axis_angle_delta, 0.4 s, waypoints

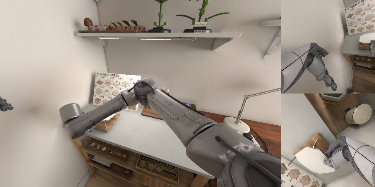R 696 12 82, 83 -40 -38, -30 26 -92, 1, tips 17 41 134, 25 58 135, 6 59 135, -11 47 60. L 602 300 305, 0 0 -100, -100 0 0, 104, tips 9 10 133, 25 -112 135, 6 -113 135, -11 -113 131. Base. Head -27 30. Camera 137 -38 559, 77 -39 -51, -45 -89 0

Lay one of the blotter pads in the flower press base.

right position: -0.1 0.1 -2.4; rotation: -0.63 -0.78 -0.03 5.1; gripper: 0.0; thumb: 0.0 1.5 -0.6; index: -0.2 -0.6 -0.2; middle: 0.0 -0.4 -0.2; ring: 0.0 0.0 0.0
left position: 0.0 0.0 0.0; rotation: 1.00 0.06 0.01 0.1
base: 0.0 0.0 0.0
